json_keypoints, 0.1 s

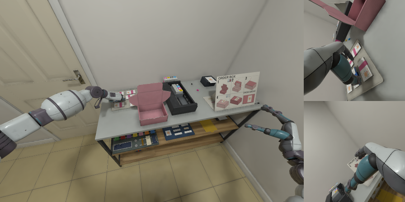R 460 -548 273, 84 53 -12, 53 -76 37, 119, tips 21 -14 152, 30 130 154, 6 130 154. L 790 295 64, 49 11 -87, -23 97 0, 48, tips 22 -11 153, 21 -104 155, 9 -54 90. Base. Head 0 45. Camera 148 0 699, 71 0 -70, 0 -100 0
{"right": {"points": [359.3, -612.0, 287.7, 422.9, -495.6, 247.2, 497.2, -601.4, 298.2], "thumb": [21.3, -13.5, 151.9], "index": [30.0, 129.6, 153.6], "middle": [5.7, 130.1, 154.5]}, "left": {"points": [731.4, 281.7, 168.1, 781.9, 328.4, 64.1, 797.7, 262.0, 64.3], "thumb": [21.5, -10.7, 153.2], "index": [21.1, -104.4, 154.9], "middle": [8.9, -54.2, 89.6]}, "base": [0.0, 0.0, 0.000], "head": [-0.002, 0.781]}

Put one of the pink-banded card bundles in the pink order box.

{"right": {"points": [359.5, -612.0, 287.9, 423.0, -495.6, 247.4, 497.3, -601.4, 298.4]}, "left": {"points": [729.5, 281.9, 166.6, 781.6, 330.5, 63.7, 798.0, 261.2, 63.9], "thumb": [21.5, -8.1, 153.3], "index": [21.5, -107.9, 154.9], "middle": [9.0, -54.7, 93.3]}, "base": [0.1, -0.1, 0.000]}
